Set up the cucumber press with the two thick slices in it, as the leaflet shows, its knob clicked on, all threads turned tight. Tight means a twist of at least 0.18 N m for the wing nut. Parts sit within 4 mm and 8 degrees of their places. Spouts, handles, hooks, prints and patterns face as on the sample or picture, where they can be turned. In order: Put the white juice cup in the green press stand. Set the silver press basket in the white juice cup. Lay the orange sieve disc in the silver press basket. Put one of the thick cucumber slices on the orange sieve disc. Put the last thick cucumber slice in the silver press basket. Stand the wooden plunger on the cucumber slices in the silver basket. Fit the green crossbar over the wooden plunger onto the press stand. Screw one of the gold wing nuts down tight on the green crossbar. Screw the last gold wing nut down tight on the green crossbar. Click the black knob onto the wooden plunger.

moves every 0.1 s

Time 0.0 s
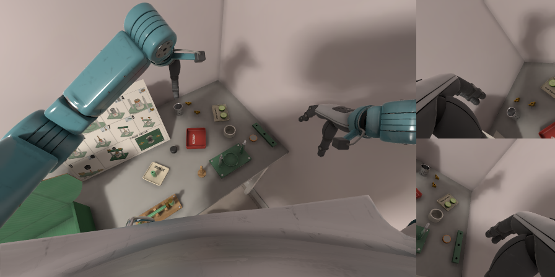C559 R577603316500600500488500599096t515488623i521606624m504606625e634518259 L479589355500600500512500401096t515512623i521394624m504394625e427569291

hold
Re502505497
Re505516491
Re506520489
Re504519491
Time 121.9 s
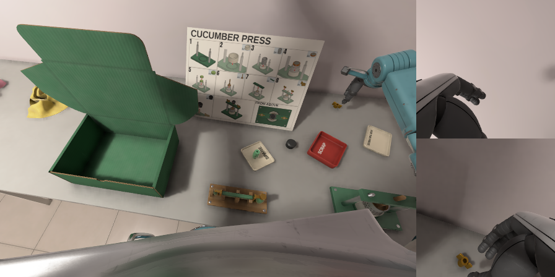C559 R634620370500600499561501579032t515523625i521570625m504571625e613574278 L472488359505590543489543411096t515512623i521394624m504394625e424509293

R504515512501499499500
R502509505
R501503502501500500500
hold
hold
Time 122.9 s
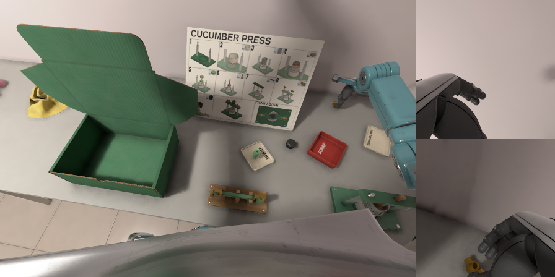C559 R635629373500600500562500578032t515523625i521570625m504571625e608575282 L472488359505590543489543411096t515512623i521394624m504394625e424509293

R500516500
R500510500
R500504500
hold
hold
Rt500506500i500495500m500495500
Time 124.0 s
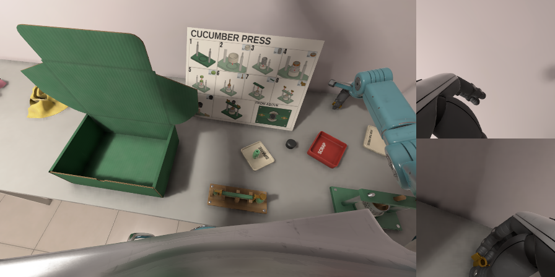C559 R635634373500600500562500578014t515532625i521561625m504562625e606576282 L472488359505590543489543411096t515512623i521394624m504394625e424509293

Rt500505500i500495500m500495500
Rt500505500i500495500m500495500
Rt500501500i500499500m500494500
Rt500505498i500497499m500499499
R500501500t501512496i499494498m500498498
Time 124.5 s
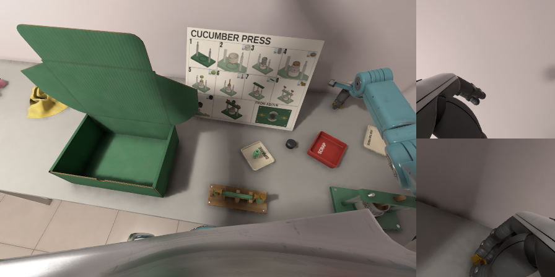C559 R635634373500600500562500578009t515534625i521558626m504558626e606576282 L472488359505590543489543411096t515512623i521394624m504394625e424509293

Rt501516495i499492497m500497498
R500497500m500495498
R499491499i500491497m501494498
R496481497500496500500m501494497
R491471493500490500500
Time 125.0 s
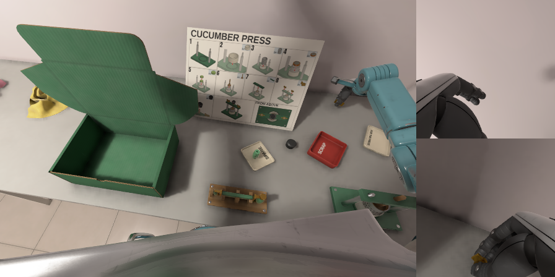C559 R634628372500600500559500581006t516536624i522556625m504559626e608576281 L472488359505590543489543411096t515512623i521394624m504394625e424509293

R486463489500482501500
R482459486500476501500t501515495m500493497
R480457485500472500500
R479458485500470500500
R479459485500471501500i498491496e522478486
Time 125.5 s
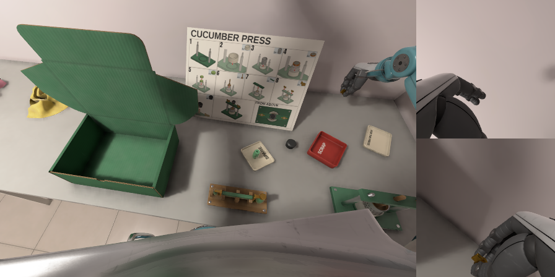C559 R624607365500600501517499599006t516537624i522556625m504559625e621571270 L472488359505590543489543411096t515512623i521394624m504394625e424509293

R479459485500473501500
R482465486499479501500
R487474490499486501500
R493485495500492501500
R497493498
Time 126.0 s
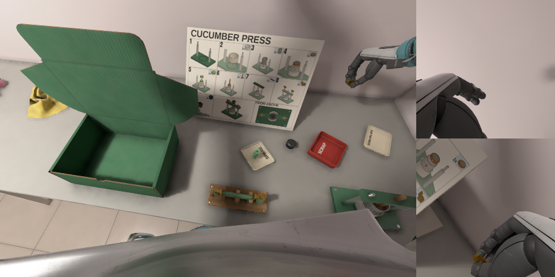C559 R617593360500600501489499599006t515537624i520556625m504559625e627563266 L472488359505590543489543411096t515512623i521394624m504394625e424509293

R499498500500499500500
R500500500
hold
B500500499
B498503492
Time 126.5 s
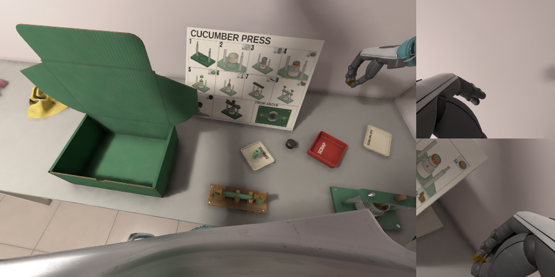C559 R617593359500600501488499599006t515537624i520556625m504559625e627562266 L472488359505590543489543411096t515512623i521394624m504394625e424509293

B494507479
B491512463
B488517450
B485521441
B483523435
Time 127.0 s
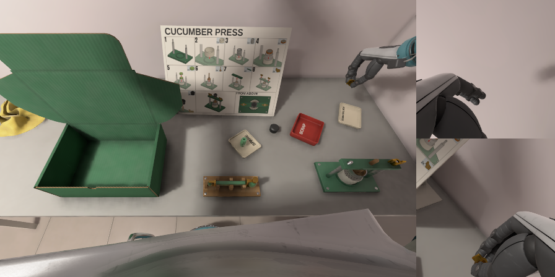C559 R617593359499600501489499599006t515537624i520556625m504559625e626562270 L472488359505590543489543411096t515512623i521394624m504394625e423509292

B483524431
Rt500515494i500492497 B484524432
B485522437
B487519444
B489515455
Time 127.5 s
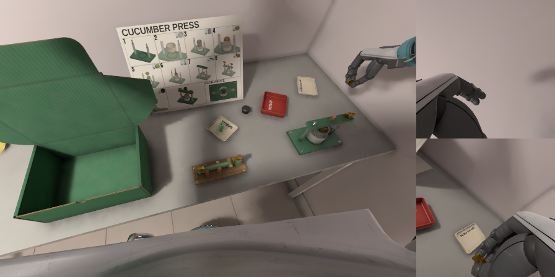C559 R617593359499600501489499599006t515537624i521556625m504559625e627562269 L472487359505590543489543411096t515512623i521394624m504394625e423509292

B492510469
B496505484
hold
hold
hold
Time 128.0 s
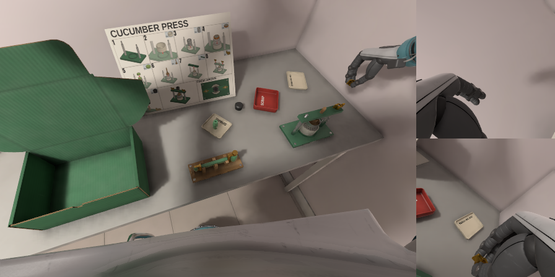C559 R617593359500600501489499599006t515537624i521556625m504559625e627562266 L472488359505590543489543411096t515512623i521394624m504394625e424509293

hold
hold
hold
hold
R493500495500494500500
R485500490500487500500
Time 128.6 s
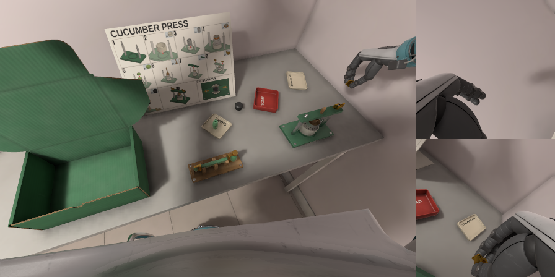C559 R615593358500600501483499598006t515537624i521556625m504559625e627562266 L472488359505590543489543411096t515512623i521394624m504394625e424509293

R480500487500480500500t501515495m501492496
R476500485500474500500
R476500484500470500500
R476500485500469500500
R477500486499469500500
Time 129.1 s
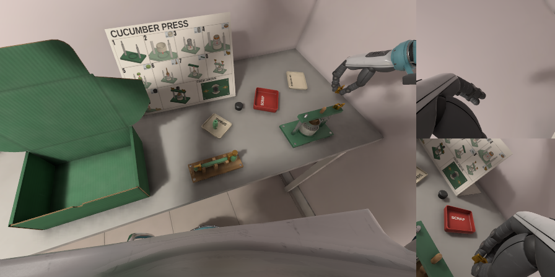C559 R602593350500600501438499578006t515536624i521556625m504558625e628562264 L472488359505590543489543411096t515512623i521394624m504394625e424509293

R478500486499469500500
R478500486500469500500
R478501486500469500500
R477502485499469500500
R476504484499469500500
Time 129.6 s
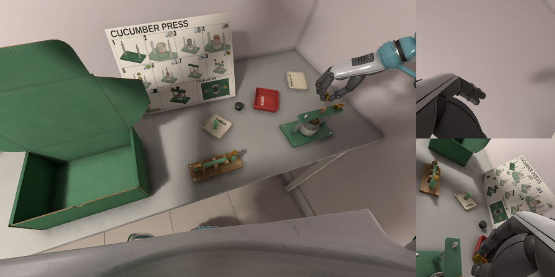C559 R590594343500600500405500532006t515536624i521556625m504558625e624564270 L472488359505590543489543411096t515512623i521394624m504394625e424509293

R475507484500470500500
R475510484500473500500
R482514489500483500500
R490516494500492500500
R496511497
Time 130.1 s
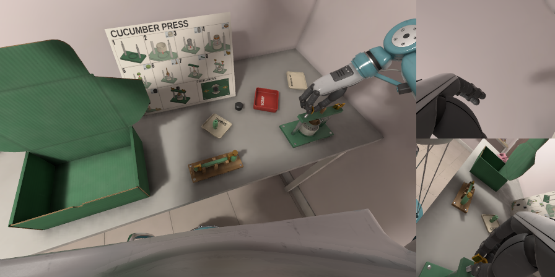C559 R581600337500600500400500499006t515536624i521556625m504559625e620568274 L472488359505590543489543411096t515512623i521394624m504394625e424509293

hold
hold
R501500500
hold
R501501500500499501500
R501503500501498503500
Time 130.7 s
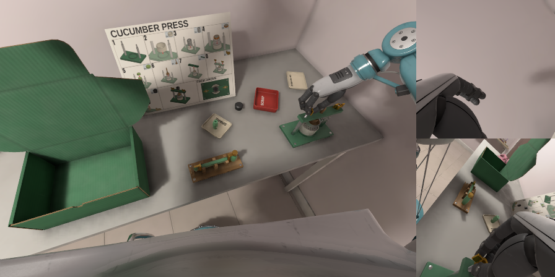C559 R581601337499600501400499498006t515536624i521556625m504559625e620568274 L472488359505590543489543411096t515512623i521394624m504394625e424509293

R501505499502498503500
R501506499501498502500
R501505500
R500505500
R500506500
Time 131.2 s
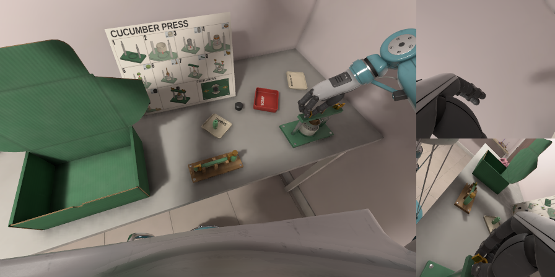C559 R582604336496600502400496495006t515536624i521556625m504559625e620569273 L472488359505590543489543411096t515512623i521394624m504394625e424509293

R500506500
R500504500500505500500
R499502500501515500500
R499501500501527500500
R499501500500538500500
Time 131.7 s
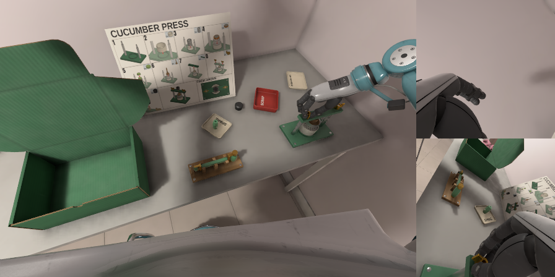C559 R581605336497600503401496516006t515537624i521556625m504559625e622570267 L472488359505590543489543411096t515512623i521394624m504394625e424509293

R499501501500544500500
R498501501500546500500e511499469
R498501501500542500500
R499501501500534501500
R500501501501523501500
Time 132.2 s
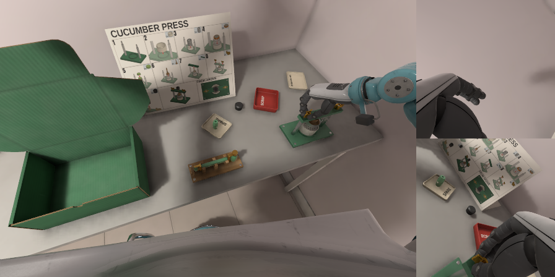C559 R581605336500600504441497581006t515537624i521555625m504559625e627570253 L472488359505590543489543411096t515512623i521394624m504394625e424509293

R500501501501511500500
hold
hold
R500500502499500500500t501511496i500495498m500493497
R499500503498500500500t500504499i500498500m500498499
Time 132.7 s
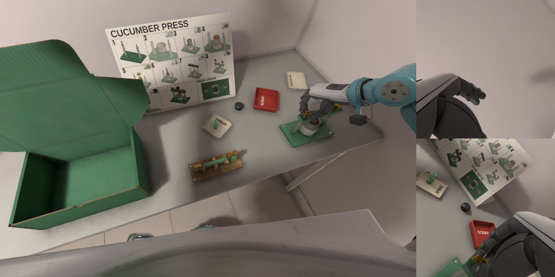C559 R580605337500600504446497584006t515536624i522555625m504559625e627571253 L472488359505590543489543411096t515512623i521394624m504394625e424509293

R499499504t500499500i500501500m500501500
R498499503499500500500i500502500m500502500
R494498503499500500500t500500499i500503500m500503500
R489499503498499500500t500500499i500503500m500503500
R483499507t501498499i500506500m500506500
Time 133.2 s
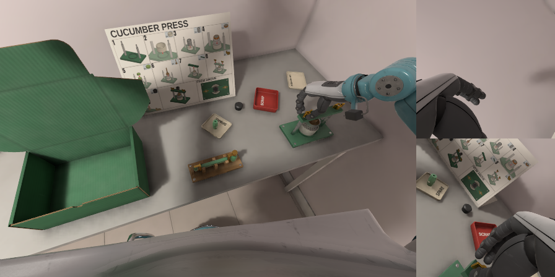C559 R577604338501600501446500584017t514528625i521558625m504562625e626571256 L472488359505590543489543411096t515512623i521394624m504394625e424509293

R482498513499498501500t501494499i500511500m500509500
R487498519499498501500t501495499i500510501
R496499521
R507500518500499500500
R515500513t499503499
